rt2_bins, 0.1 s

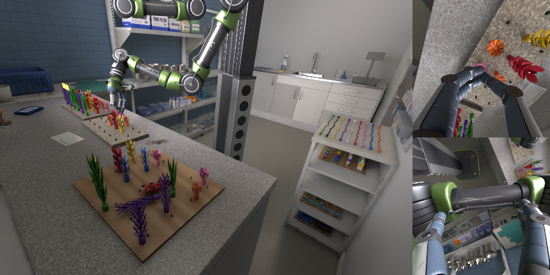R 258 -223 1550, 0 0 -100, 100 0 0, 126, tips 0 -75 146, 12 74 147, -12 74 147. L 552 35 1002, 0 0 -100, 62 78 0, 0, tips 0 4 144, 12 -3 146, -12 -4 146. Base. Camera 558 1020 1324, -40 -80 -45, -91 41 6

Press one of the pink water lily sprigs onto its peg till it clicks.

0 128 128 128 128 128 128 0 128 128 128 128 128 128 128 128 128 127 128 125 128 128 128 255 128 128 128 128 128 128 128 128 128 128 128 128
